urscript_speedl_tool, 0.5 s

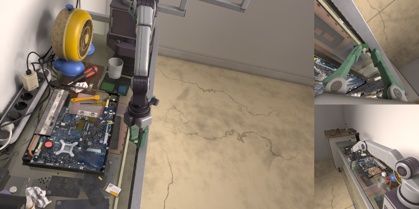R 71 685 504, 11 98 -16, 59 -19 -79, 26. Camera 708, 14 70 70, 98 -20 0

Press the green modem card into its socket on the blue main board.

speedl(in_tool([0.016, -0.019, -0.002, 0.13, -0.12, 0.71]), a=5)
rq_move(187)
